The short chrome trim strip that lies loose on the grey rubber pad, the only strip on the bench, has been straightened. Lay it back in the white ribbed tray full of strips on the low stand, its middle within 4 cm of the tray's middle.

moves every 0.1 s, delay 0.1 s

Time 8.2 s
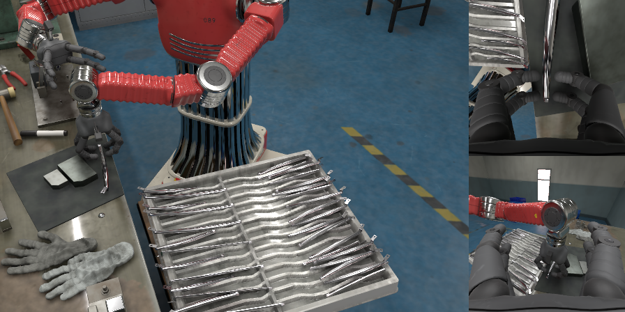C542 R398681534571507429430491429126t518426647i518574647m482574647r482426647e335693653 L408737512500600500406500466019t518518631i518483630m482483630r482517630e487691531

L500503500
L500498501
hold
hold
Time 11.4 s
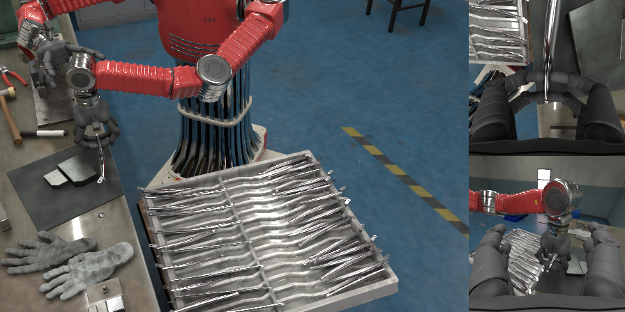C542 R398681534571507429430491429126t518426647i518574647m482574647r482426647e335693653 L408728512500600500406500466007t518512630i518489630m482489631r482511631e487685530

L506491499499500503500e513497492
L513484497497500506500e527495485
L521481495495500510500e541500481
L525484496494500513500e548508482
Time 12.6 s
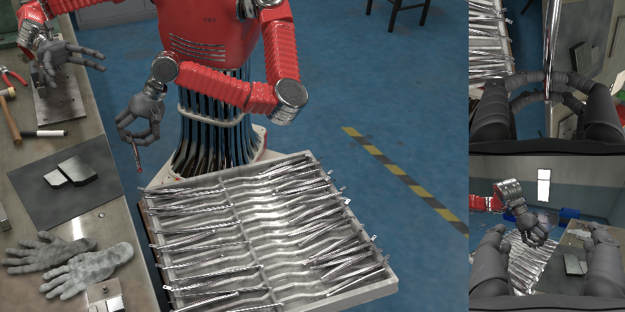C542 R398682534571507430430491429126t518426647i518574647m482574647r482426647e335693653 L433721507452584475420446473007t518512630i518489630m482489631r482511631e536698521

L543516498491499510500
L547521498492499505500
L547524498494498500500
L547528499496498497500
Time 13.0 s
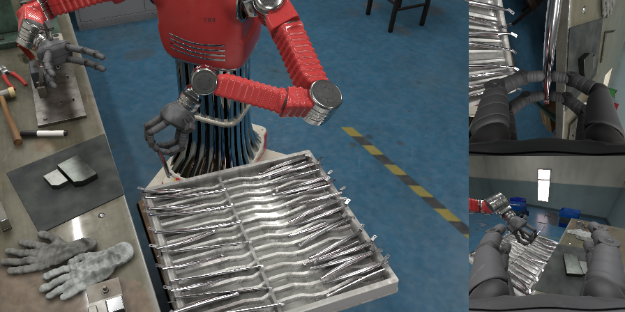C542 R398681534571507430430491429126t518426647i518574647m482574647r482426647e335693653 L451729506442573465428434480007t518512630i518489630m482489631r482511631e561705530

L547530499497498496500
L545531499497498496500
L545533500497498495500
L543533500497498495500
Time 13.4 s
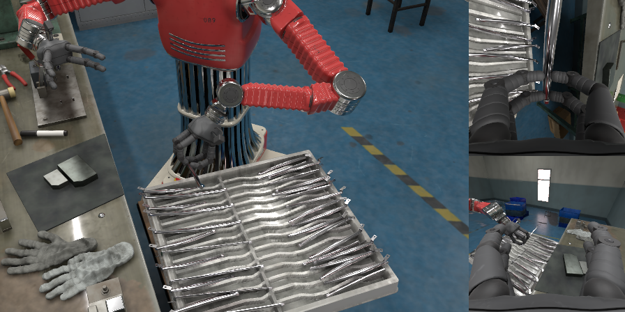C542 R398681534571507430430491429126t518426647i518574647m482574647r482426647e335693653 L469742505447575460425436480007t518512630i518489630m482489631r482511631e580704540

L542535501497498496500
L541536501497498496500
L540537501499498494500e521488516
L539537501501498491500t500494495r500490494
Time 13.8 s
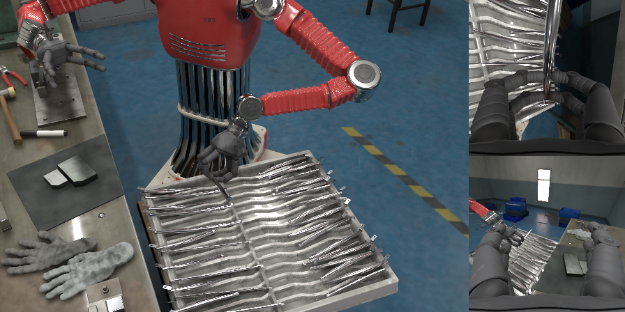C542 R398681534571507430430491429126t518426647i518574647m482574647r482426647e335693653 L487757505453576455422440481007t518512630i518489630m482489631r482511631e592701549

L534534501506499488500
L531532501510499486500
L526529500512499486500
L523527501513499486500
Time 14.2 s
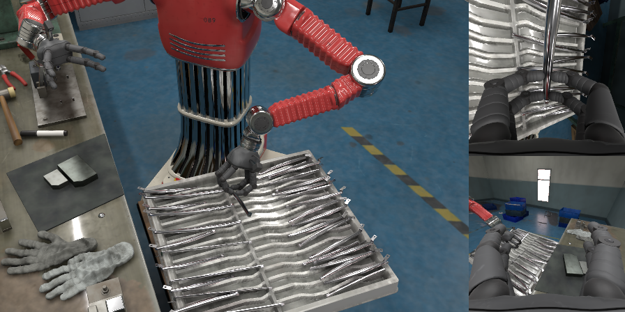C542 R398681534571507429430491429126t518426647i518574647m482574647r482426647e335693653 L501772505467587463414456474007t518512630i518488630m482489631r482511631e596698552

L521525501513500486500
L520525501514500486500
L520528502514500487500
L520529502514500488500
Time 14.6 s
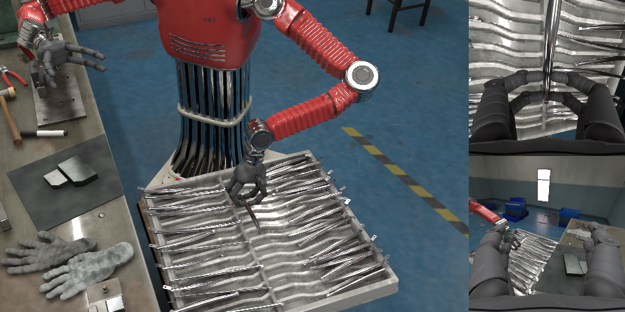C542 R398681534570507429430491429126t518426647i518574647m482574647r482426647e335693653 L510783506485597481408479468007t518512630i518488630m482489631r482511631e592701549

L520530502512500490500
L517528502511500492500
L514523502507500494500
L509516502504500497500
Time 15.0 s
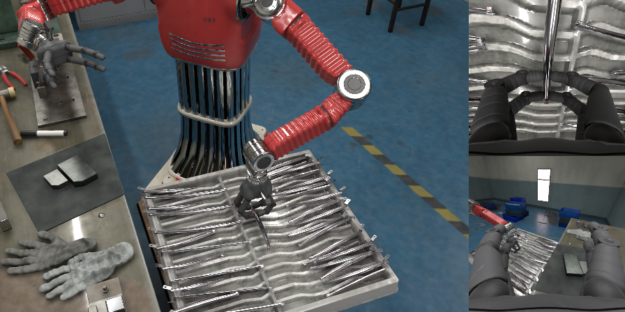C542 R398682534570507429430491429126t518426647i518574647m482574647r482426647e335693653 L518796507498600498406497466007t518512630i518488630m482489631r482511631e586706546

L505508502
L502502501
hold
hold
L500499500
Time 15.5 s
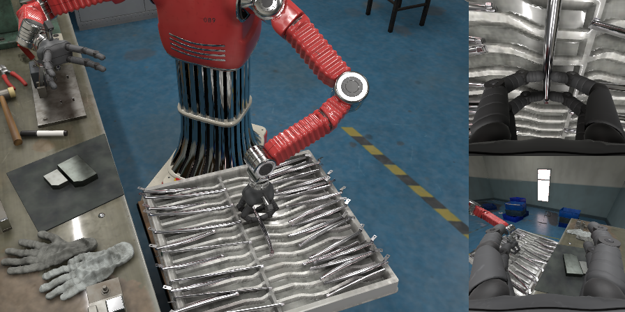C542 R398681534571507429430491429126t518426647i518574647m482574647r482426647e335693653 L520800508499600500406500466007t518512630i518488630m482489631r482511631e585708546

L500502500
L500504500
L500505501
L500504501
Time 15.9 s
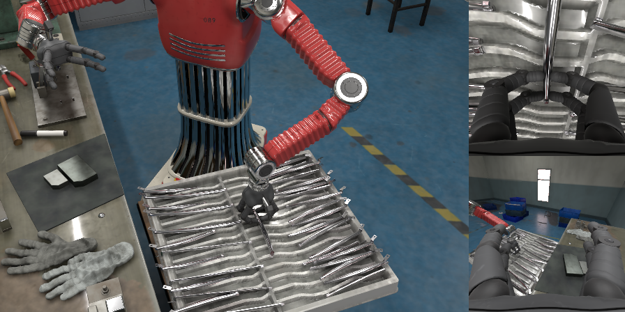C542 R398682534571507429430491429126t518426647i518574647m482574647r482426647e335693653 L520801508499600500406500466007t518512630i518488630m482489631r482511631e585708546

L500504501
L500504500
L500498500
hold
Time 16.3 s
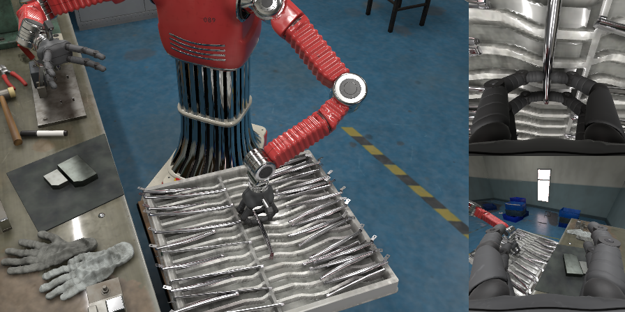C542 R398681534571507429430491429126t518426647i518574647m482574647r482426647e335693653 L520803508499600500406500466007t518512630i518488630m482489630r482511630e584709546

hold
hold
hold
hold
Lt500495497m500508496r500492496
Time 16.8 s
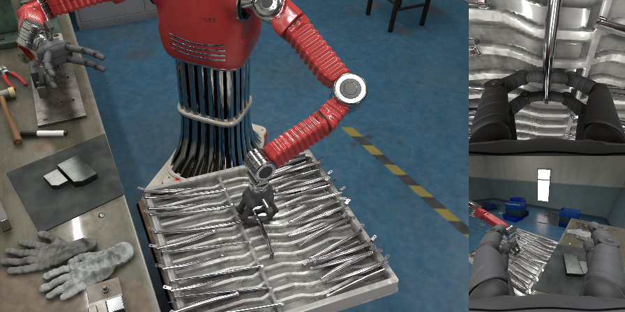C542 R398681534571507429430491429126t518426647i518574647m482574647r482426647e335693653 L520802508499600500406500466007t518512630i518488630m482489631r482511630e584709546

Lt500498498i500504498m500504498r500496498
Lt500501500i500500501m500500501r500499500
Li500499500m500499500r500501500
Lt500501500
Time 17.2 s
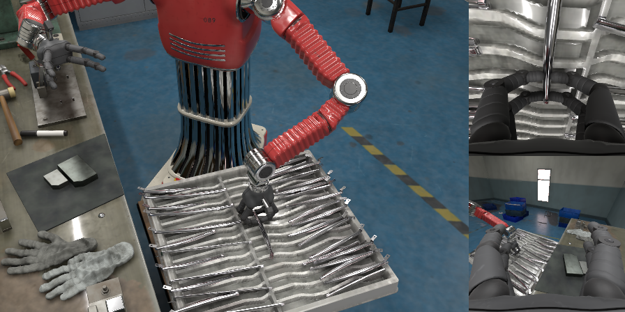C542 R398681534571507429430491429126t518426647i518574647m482574647r482426647e335693653 L520802508499600500406500466008t518512630i518488631m482489631r482511631e584709546

Lt500502500i500498500m500498500r500502500
L500499501t500504500i500496500m500495500r500505500
Lt500505501i500494500m500494500r500507500
Lt500504501
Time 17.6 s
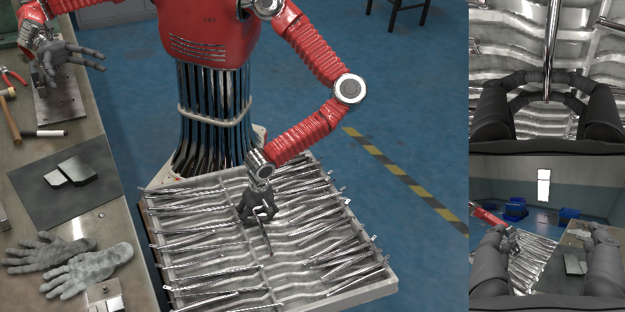C542 R398681534571507429430491429126t518426647i518574647m482574647r482426647e335693653 L520802508500600500406500466013t518515630i518486630m482486631r482514631e584709546

Lm500497500
hold
hold
hold
L500494500
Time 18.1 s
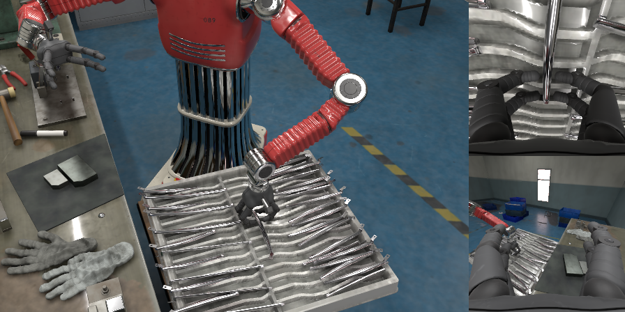C542 R398681534571507429430491429126t518426647i518574647m482574647r482426647e335693653 L520802508500600500406500466020t518518631i518482630m482482631r482518631e584709546

L500489500
L500481500496500500500
L501476502492500500500
L501471503487500501500
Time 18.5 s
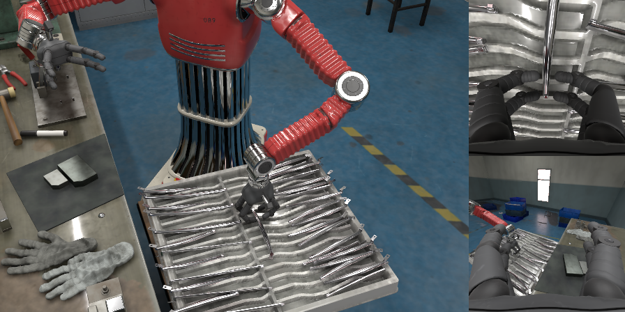C542 R398682534571507429430491429126t518426647i518574647m482574647r482426647e335693653 L519798508500600496406498466020t518518631i518482630m482482631r482518631e585707546

L500468504485500502500
L500467504483500502500
L501469504483500502500
L501469505483500502500
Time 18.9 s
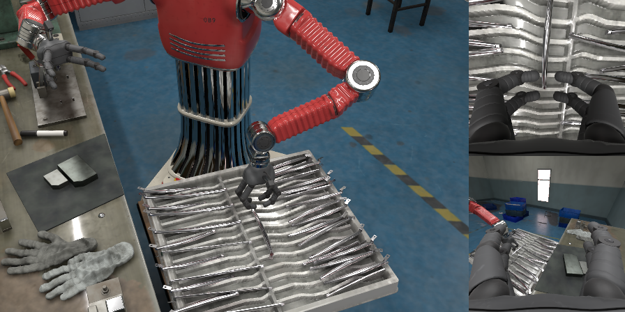C542 R398681534571507430430491429126t518426647i518574647m482574647r482426647e335693653 L520785509497597475406489467020t518518631i518482630m482482631r482518631e593701550

L500469506484500502500
L501469508484500502500
L501468508483500502500
L501473508486500501500
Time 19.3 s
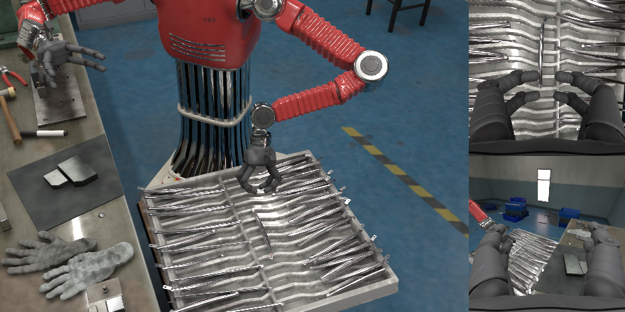C542 R398682534571507430430491429126t518426647i518574647m482574647r482426647e335693653 L520772510495588453407479471020t518518631i518482630m482482631r482518631e599695554

L500478507489500501500e505490502
L501486505494500501500
hold
hold
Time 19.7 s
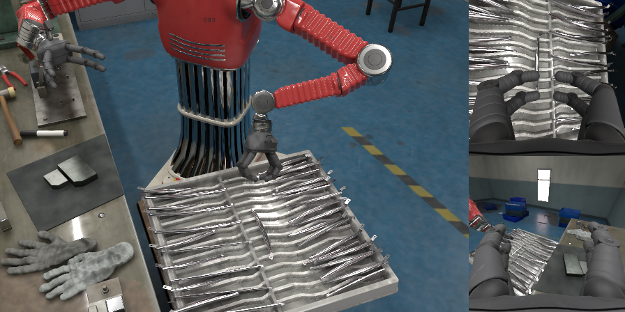C542 R398681534571507429430491429126t518426647i518574647m482574647r482426647e335693653 L520765512493581442407474474020t518518631i518482630m482482631r482518631e601691556

hold
hold
hold
hold
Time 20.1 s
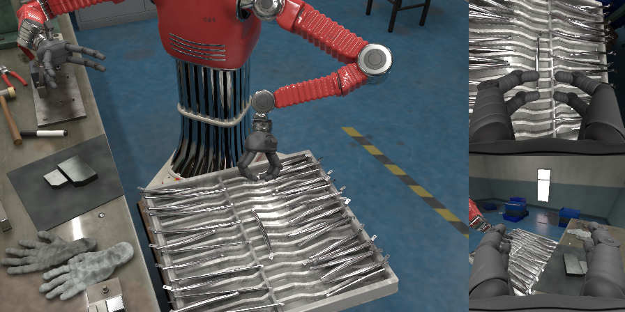C542 R398681534571507429430491429126t518426647i518574647m482574647r482426647e335693653 L520765512493581442407474474020t518518631i518482630m482482631r482518631e601691556

hold
hold
hold
hold
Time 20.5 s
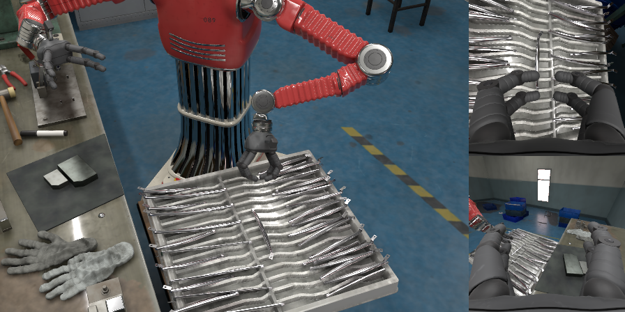C542 R398681534571507429430491429126t518426647i518574647m482574647r482426647e335693653 L520765512493581442407474474020t518518631i518482630m482482631r482518631e601691556

done
